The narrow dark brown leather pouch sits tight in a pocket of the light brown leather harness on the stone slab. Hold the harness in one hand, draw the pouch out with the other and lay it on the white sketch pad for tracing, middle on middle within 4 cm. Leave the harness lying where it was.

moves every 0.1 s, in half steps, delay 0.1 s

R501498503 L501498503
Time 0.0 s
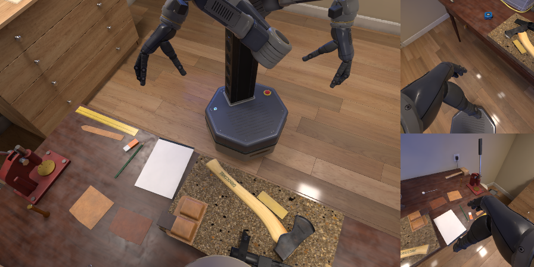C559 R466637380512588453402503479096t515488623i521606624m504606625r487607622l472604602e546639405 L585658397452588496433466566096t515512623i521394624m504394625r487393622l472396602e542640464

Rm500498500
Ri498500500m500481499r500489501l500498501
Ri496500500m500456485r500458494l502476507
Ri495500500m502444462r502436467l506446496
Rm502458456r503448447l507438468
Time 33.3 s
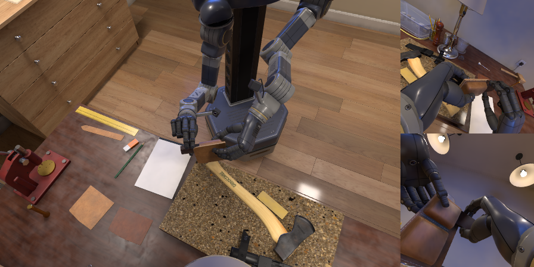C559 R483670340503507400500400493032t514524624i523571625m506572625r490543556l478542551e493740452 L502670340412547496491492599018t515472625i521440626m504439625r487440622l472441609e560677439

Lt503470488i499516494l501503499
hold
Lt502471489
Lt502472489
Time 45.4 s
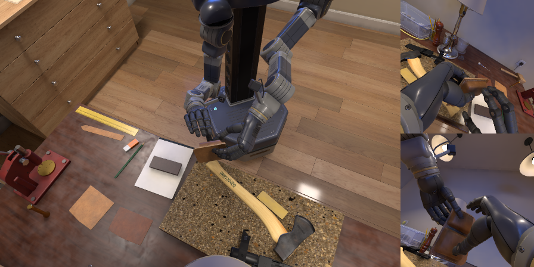C559 R497673349524514404495401485096t515483621i521596626m504599625r487597622l472596606e496741459 L502669340412547496491492599016t515470624i522439626m505439625r488440621l472442609e560676439

R504486495t500512502i500491499m500490500r500495500
R504488497t500509501i500497500m500495500r500496500
R504490497t500512500i500498500m500497500
R503494499t500512500
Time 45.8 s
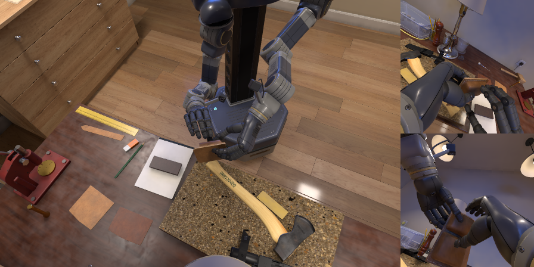C559 R497670347524514404495401485074t515497624i521585625m504586625r487587622l472588609e493741456 L502669340412547496491492599016t515470624i522439626m505439625r488440621l472442609e560676439

R502496501t500503501i500497500m500498500
Rt500501500i501500500m500499500
Rt500502500 Lt497473490l500503499
Rt501509500i500498500m500498500r500498500l500498500
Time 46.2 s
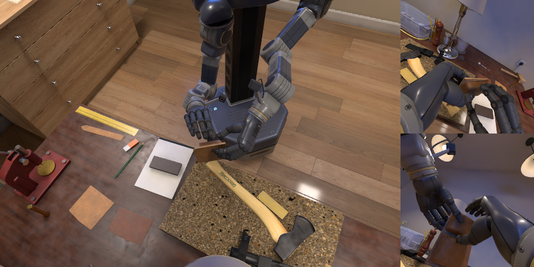C559 R497669347524514404495401485065t515504625i521584626m504585625r487586621l472588609e492740455 L502669340412547496491492599016t515470624i522439626m505439625r488440621l472442609e560676439

Rt500502500i500498500
Rt500503500 Lt498472489m500503499
Rt500503500i500498500m500498500
Rt500499500i500500499m500499500
Rt500501500i500498500
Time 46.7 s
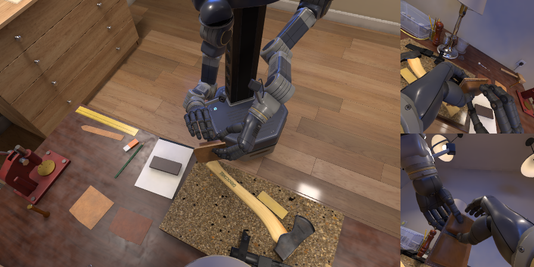C559 R497669347524514404495401485056t515511625i521582626m504582625r487584622l472586609e492740455 L502669340412547496491492599016t515471624i522439626m504439625r488441621l472442609e561676439

Ri500501500m500501500
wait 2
R502498496
R502498490
R502500486
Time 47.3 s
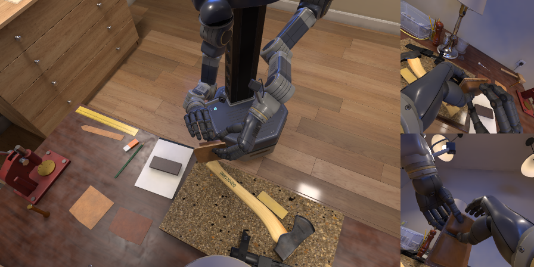C559 R497669346524514404495401485057t515511625i521582625m504583625r487584622l472586609e492740455 L502669340412547496491492599016t515471624i522439626m504439625r488441621l472442609e561676439

R502502486
R502500490
R503498495501502503500t500499500i500497500m500496500r500496500l500497500 Ll502502499
R502500496t500504500i500498500m500499500r500493500l500494500
